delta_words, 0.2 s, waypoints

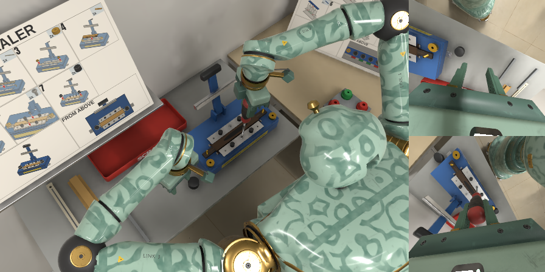R 125 862 572, -1 100 0, 32 0 -95, 29. L -62 953 387, -1 100 0, -64 0 -76, 44. Base. Camera 1096, 1 87 49, 100 -1 0

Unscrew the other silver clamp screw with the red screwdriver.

R left 1 down 2 away 1 ccw 28 close 28 L away 1 B500500500
